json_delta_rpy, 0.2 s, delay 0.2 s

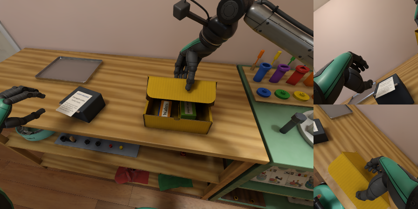R 483 -9 1054, -35 13 -93, 89 37 -28, 71, tips 15 3 124, 21 89 125, 4 90 126, -13 90 122, -27 91 109. L 353 416 1021, 84 -20 -50, -49 12 -87, 34, tips 15 -22 124, 21 -72 125, 4 -72 126, -12 -72 122, -27 -74 109. Base. Head 9 43. Camera 119 13 1337, 66 11 -74, 15 -99 -1

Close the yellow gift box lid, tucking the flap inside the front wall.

{"right": {"position": {"x": -13.3, "y": 0.5, "z": -13.3}, "rotation": {"roll": -0.1, "pitch": -7.8, "yaw": 0.2}, "grip": 0.49, "thumb": {"thumb_x": 0.0, "thumb_y": 2.9, "thumb_z": 0.0}, "index": {"index_x": 0.0, "index_y": 2.6, "index_z": 0.0}, "middle": {"middle_x": 0.0, "middle_y": 0.3, "middle_z": -0.4}, "ring": {"ring_x": 0.0, "ring_y": -1.8, "ring_z": 0.0}, "little": {"little_x": 0.2, "little_y": -0.1, "little_z": -0.3}}}
